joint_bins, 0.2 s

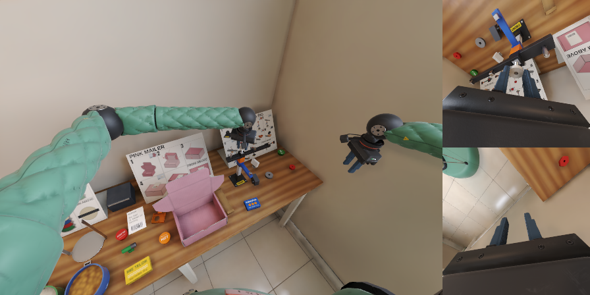R joints 76 92 -89 119 -96 78 -53, 550 -588 327, 0 2 -100, 99 -14 0, 34. L joints 81 15 -95 98 68 -79 64, 738 -160 293, 20 -7 -98, 37 93 1, 28. Torso joints 861. Base. Camera 146 -13 864, 72 -5 -69, -7 -100 0

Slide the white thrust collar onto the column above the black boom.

128 128 128 128 128 128 128 80 127 128 127 127 127 129 128 0 128 128 128 128
